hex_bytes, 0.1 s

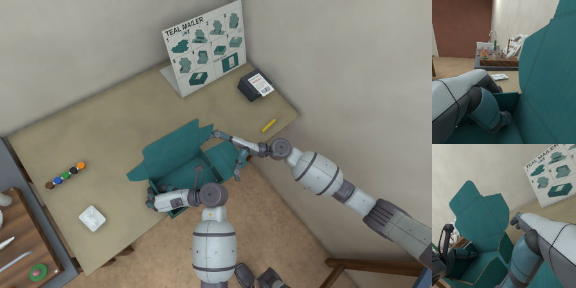R 156 885 329, -74 38 -56, -64 -13 76, 119, tips 21 -44 130, 30 160 130, 5 160 131. L -86 923 206, -51 75 42, 77 18 62, 3, tips 23 -41 153, 32 -65 155, 5 -64 153. Base. Camera 950, 15 90 41, 99 -16 0

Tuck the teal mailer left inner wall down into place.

7F28078757F08017D5000800800800800800800800800800800800800800800800FFF800800800800800800800800800800800800
